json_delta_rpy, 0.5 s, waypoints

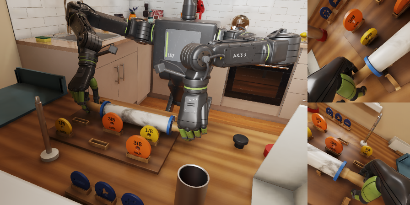R 525 -191 37, -8 19 -98, 100 0 -8, 20, tips 15 23 124, 15 72 126, 6 43 74, -10 40 66, -21 39 60. L 520 161 34, -53 13 -84, -85 -1 53, 19, tips 15 -23 124, 15 -71 125, 7 -44 73, -10 -40 66, -22 -40 60. Camera 1047 240 378, -84 -32 -44, -38 93 4

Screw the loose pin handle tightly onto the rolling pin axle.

{"right": {"position": {"x": 0.0, "y": -0.6, "z": -0.3}, "rotation": {"roll": 0.0, "pitch": 0.1, "yaw": 0.0}, "grip": 0.13, "thumb": {"thumb_x": 0.1, "thumb_y": 7.1, "thumb_z": 0.1}, "index": {"index_x": 0.0, "index_y": -1.4, "index_z": 0.0}, "middle": {"middle_x": 0.0, "middle_y": 0.1, "middle_z": -0.3}, "ring": {"ring_x": 0.2, "ring_y": 0.0, "ring_z": -0.3}, "little": {"little_x": 0.3, "little_y": 0.0, "little_z": 0.1}}, "left": {"position": {"x": -0.6, "y": 0.3, "z": -0.7}, "rotation": {"roll": 0.1, "pitch": -0.1, "yaw": 0.1}, "grip": 0.07, "thumb": {"thumb_x": 0.1, "thumb_y": -8.5, "thumb_z": 0.1}, "index": {"index_x": 0.1, "index_y": 8.3, "index_z": 0.1}, "middle": {"middle_x": -0.1, "middle_y": -0.3, "middle_z": 0.9}, "ring": {"ring_x": -0.1, "ring_y": -0.1, "ring_z": -0.2}, "little": {"little_x": 0.5, "little_y": 0.2, "little_z": -0.7}}}
